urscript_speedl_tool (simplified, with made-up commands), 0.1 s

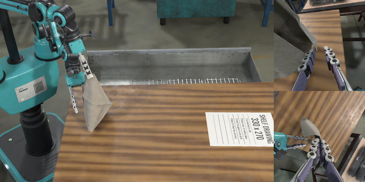R -225 925 1252, 27 95 -15, 27 -22 -94, 2. L -284 1133 1274, 20 62 -76, -97 0 -25, 28. Camera 1356, -2 63 77, 100 3 0

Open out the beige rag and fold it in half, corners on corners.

right: speedl(in_tool([0.000, 0.000, 0.000, 0.00, 0.00, 0.00]), a=5)
right: rq_move(255)
left: speedl(in_tool([-0.003, -0.001, 0.082, 0.00, 0.00, 0.00]), a=5)
left: rq_move(194)
